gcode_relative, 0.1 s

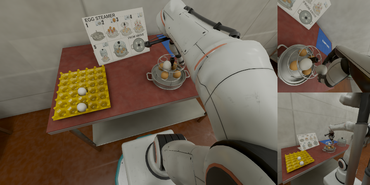R 445 -219 177, -18 -43 -88, 91 -42 1, 23, tips 21 36 176, 22 97 178, 9 64 89, -14 61 79, -31 60 72. Base. Camera 11 136 566, 58 -16 -80, -27 -96 0

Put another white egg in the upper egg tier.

G91 G1 X-1.0 Y-0.2 Z-4.2 A-1.5 B0.4 C0.0 S8.2
